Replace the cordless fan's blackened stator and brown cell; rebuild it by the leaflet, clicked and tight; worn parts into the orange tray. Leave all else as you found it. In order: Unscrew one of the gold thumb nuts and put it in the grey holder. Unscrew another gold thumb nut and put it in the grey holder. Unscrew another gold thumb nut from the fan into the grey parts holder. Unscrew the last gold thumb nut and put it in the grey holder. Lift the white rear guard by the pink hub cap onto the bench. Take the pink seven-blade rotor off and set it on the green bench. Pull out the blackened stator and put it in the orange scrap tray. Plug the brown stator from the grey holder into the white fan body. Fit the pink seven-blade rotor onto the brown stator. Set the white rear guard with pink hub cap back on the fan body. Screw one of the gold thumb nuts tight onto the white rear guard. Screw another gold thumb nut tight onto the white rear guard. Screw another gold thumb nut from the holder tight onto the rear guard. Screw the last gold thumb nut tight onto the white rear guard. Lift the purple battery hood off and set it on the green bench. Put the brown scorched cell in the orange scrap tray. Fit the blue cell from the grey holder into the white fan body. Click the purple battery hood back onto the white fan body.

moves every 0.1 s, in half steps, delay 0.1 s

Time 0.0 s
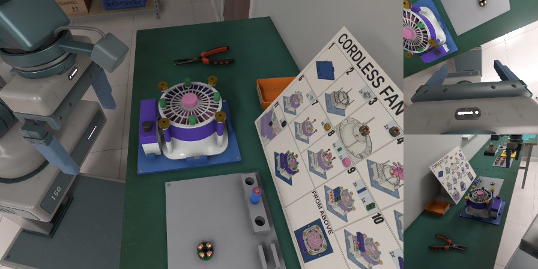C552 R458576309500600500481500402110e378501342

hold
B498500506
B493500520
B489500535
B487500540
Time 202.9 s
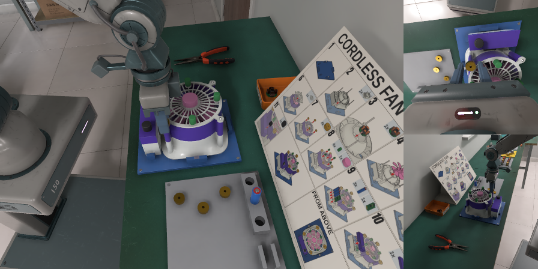C552 R475609342500600500488500599033e400505347

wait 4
R500502500
hold
hold
hold
R499500497500450500497
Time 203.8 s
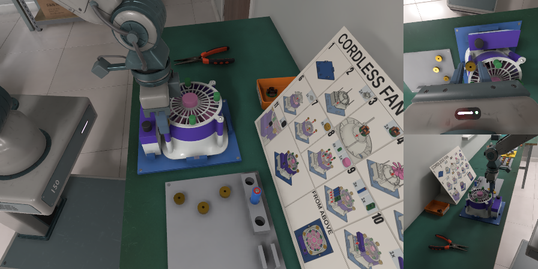C552 R475609342500600500488500599033e400505347

R499500497500400500497
R500500500500380500500
R500500500500380500500
R500500500500378500500
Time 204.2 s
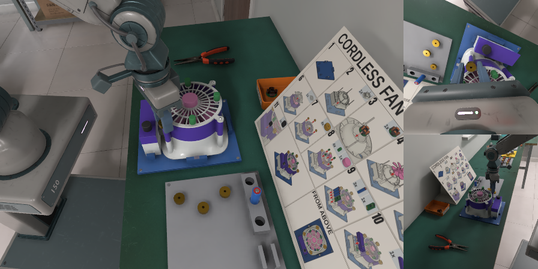C552 R475609342500600500436500577030e400505346

R500500500500386500500
R500500500500428500500
R500500500500480500470
R500500500500544500500
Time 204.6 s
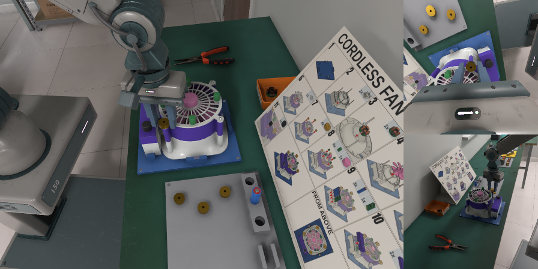C552 R475609342500600500401500513030e400505345

R500500500500596500500
R500500500500620500500
R500500500500620500500
R500500500500594500500
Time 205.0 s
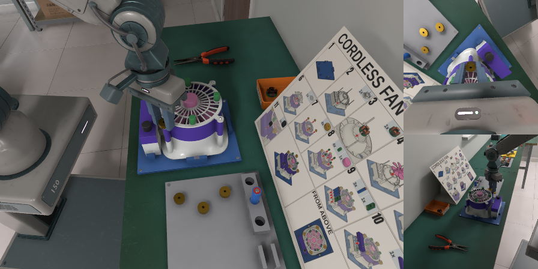C552 R475609342500600500422500562023e400505346

R500500500500566500500
R500500500500536500500
R500500500500514500500
hold
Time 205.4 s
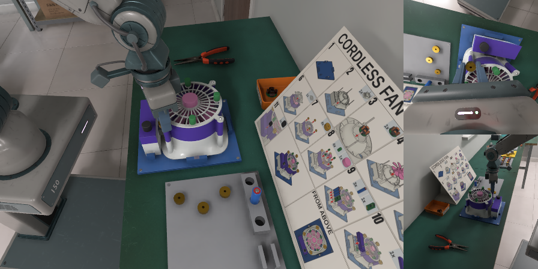C552 R475609342500600500461500592024e400505347

hold
R500500500500502500510
R500500500500502500509
hold
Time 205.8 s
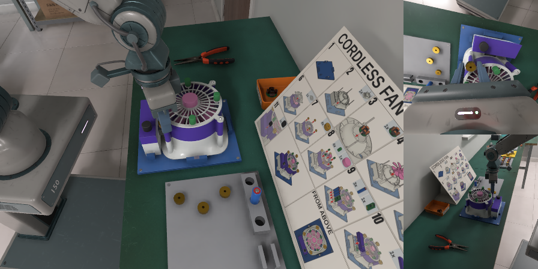C552 R475609342500600500462500592034e400505347

hold
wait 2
R510470491500478500500
R525446477500454500503
R553460453500436500500
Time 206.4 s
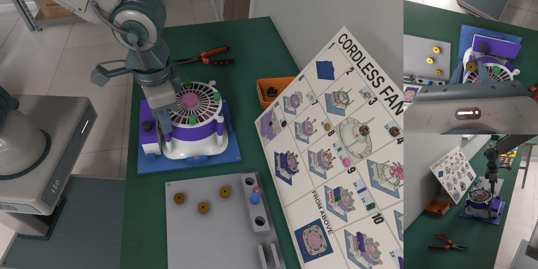C552 R476607342499600500457500590033e400505346

R576498433500424500500
R585536428500416500500
R577558432500416500500
R571574438498416499500e588548455
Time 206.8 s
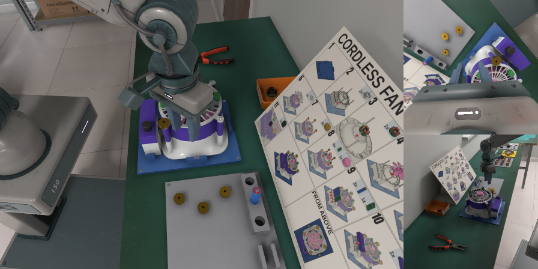C552 R490605330500600500417500556036e411509343

R567582443498420499500
R558576450500430500500
R546562461500442500500
R527536478498466499500
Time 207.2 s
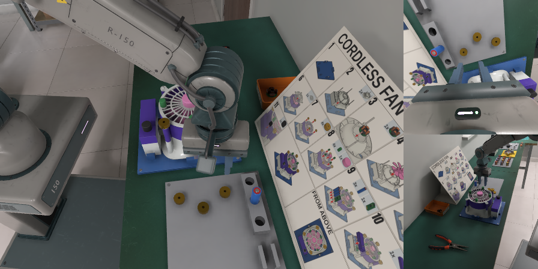C552 R504621318499600500400499503036e429519334

R509512493498488499500
R500500500
hold
R500504500
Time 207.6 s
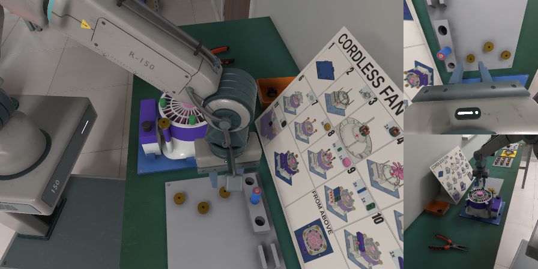C552 R508625315500600500401499487036e433523331

R500524500
R500544500
R501550498
R500542500
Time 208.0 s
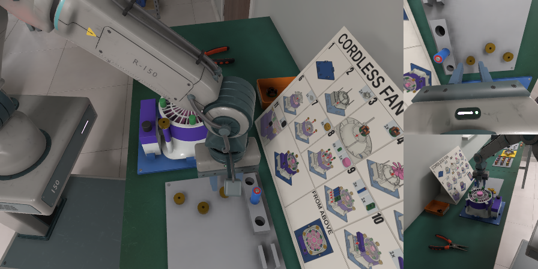C552 R508630315499600500401499487036e435524331

R500526500
hold
hold
R500500500501498498464
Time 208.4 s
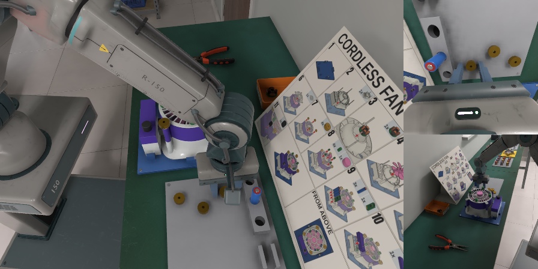C552 R508636315500600500401500488036e437527330

hold
R500498500500500500500
hold
R500500500
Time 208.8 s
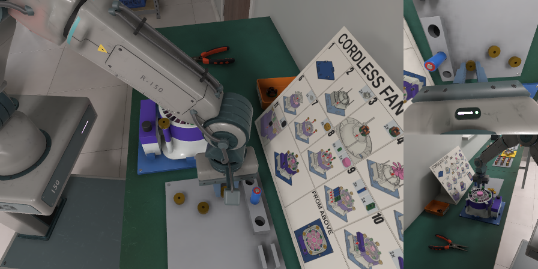C552 R508636315500600500401500487022e437526330

hold
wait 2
R499472502500472500500
R500444506500442500500
R497428516500416500500
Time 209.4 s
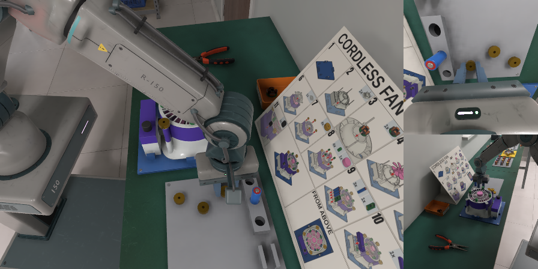C552 R508635315500600500402500480022e436526330

R496430528501400503500
R498432537501392503500
R497434544499392502500
R496436547499392502500
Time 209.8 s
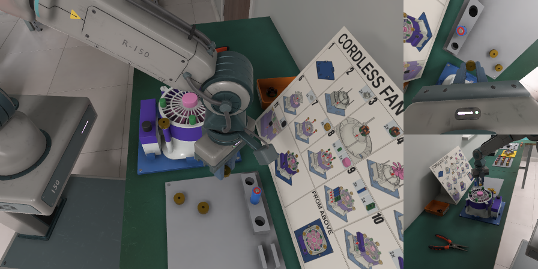C552 R507619321500600500438500422022e429520328

R495436549499392502500e475484493
R497440550501390503500
R496448554501390503500
R496468564499392502500
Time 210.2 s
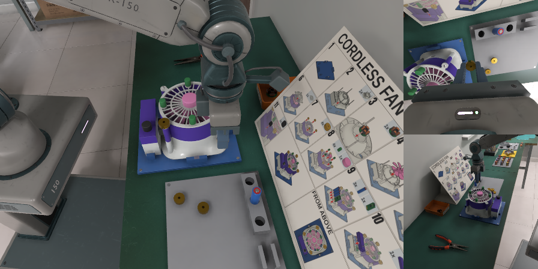C552 R506606331500600500513500401022e423517327

R496486573500392500500
R494496578502392501500
R493500580501392503500
R495500581499392502500
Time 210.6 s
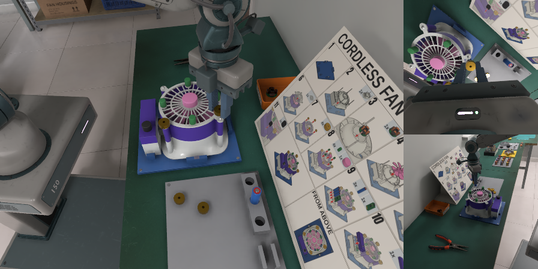C552 R505601346500600500580500440022e422516328

R495500581500390500500e518512498
R493498580502390501500
R494500578502392501500
R495506575500392500500
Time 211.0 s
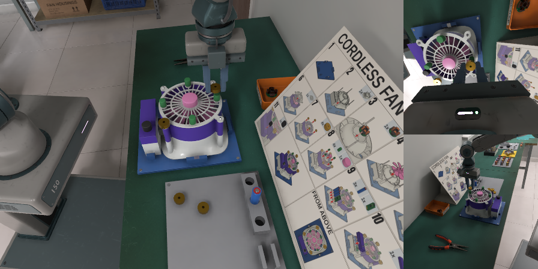C552 R503601363500600500599500517022e426518328

R495516564499396502500
R496526541501416503500
R499536521502440501500
R500534506500468500500
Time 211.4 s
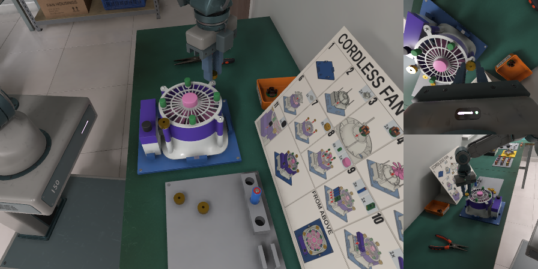C552 R502604376500600500563500578022e432523328

R500524500500496500500
R500514500500548500500
R500514500500596500500
R500514500501618498500e490486528
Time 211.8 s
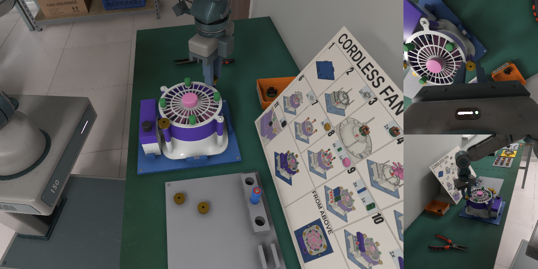C552 R502607376500600500562500579022e433524329

R500514500501624498500
R502512501500626500500
R502512501500626500500
R502512501501624498500
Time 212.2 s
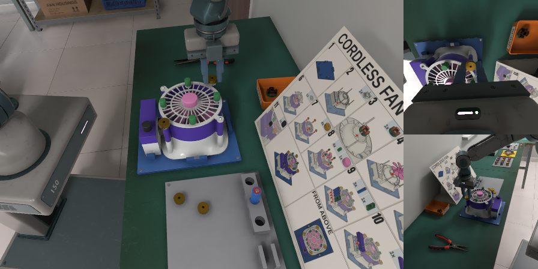C552 R502608376500600501600500503022e430520335

R502512501501624498500
R504510501501624498500
R504510501501626498500
R504510499501626498500
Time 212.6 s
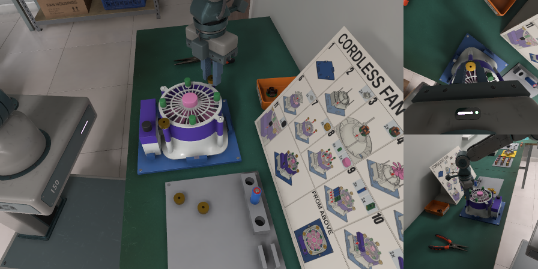C552 R502608377500600500566500425022e427518342

R504510499501624498500
R504508499501624498500
R504508499501626498500
R504508499501626498500
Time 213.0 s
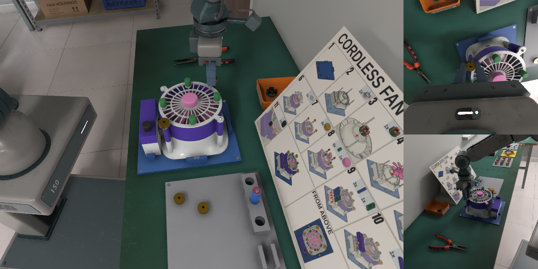C552 R502608377500600500482500402022e425516348

R504508499501624498500e497500520
R505508498501624498500e498500518
R505508498499626497500e497498522
R503506497499626497500
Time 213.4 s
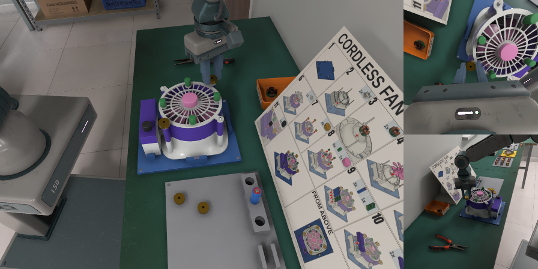C552 R502608377499600501412500452022e424516352

R503506497501624498500
R503506497501624498500
R503506497501626498500
R501506498501626498500
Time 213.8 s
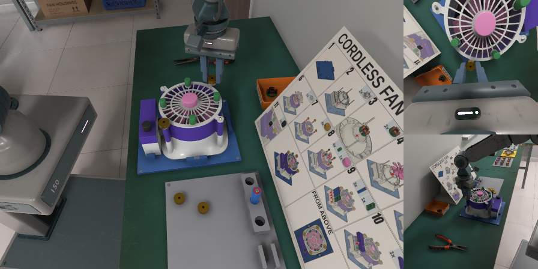C552 R502609377499600501408499538022e423516357

R501506498499616497500
R501506498498576499500
hold
R501504498500508500500
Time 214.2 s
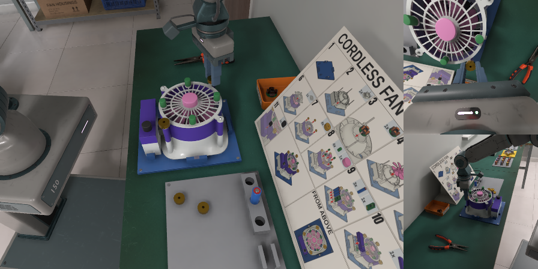C552 R502609377500600500459500591022e422516362

hold
hold
R501504498498452499510
R501502498498402499509
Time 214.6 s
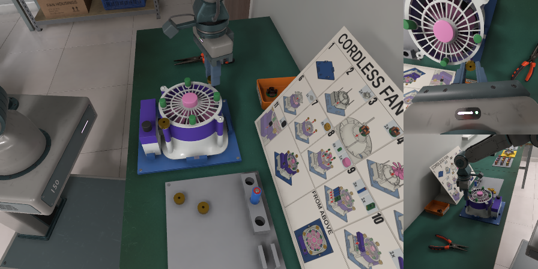C552 R502609377500600500461500592022e422516362

R501500498499380502500
R501498498499378502500
R500500500500378500500
R500500500500378500500
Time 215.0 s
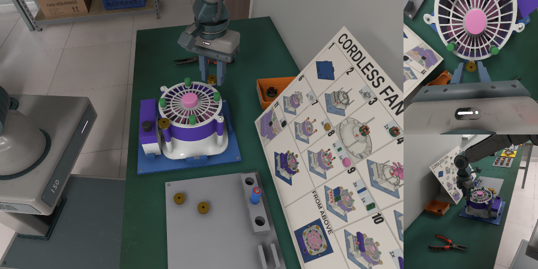C552 R502609376500600500407500537031e423516358

R498500499499380502500e508502471
R500502500499380502500
R501502498499378502500
R500500500499378502500
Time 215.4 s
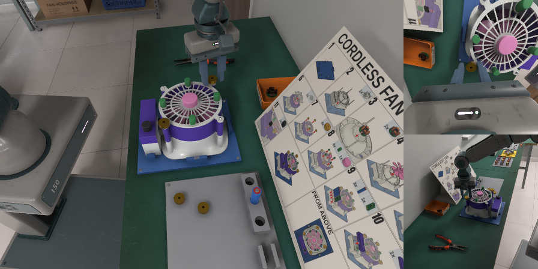C552 R502609377500600500413500451031e424516352

R500500500499378502500
R500500500499378502500
R500502500499378502500
R500502500499380502500
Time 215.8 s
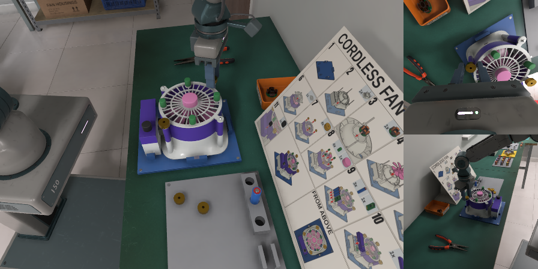C552 R502609377500600500484500401031e426516348

R499502497499380502500e509508467
R498500499499378502500
R501500498501378503500
R500502500501378503500
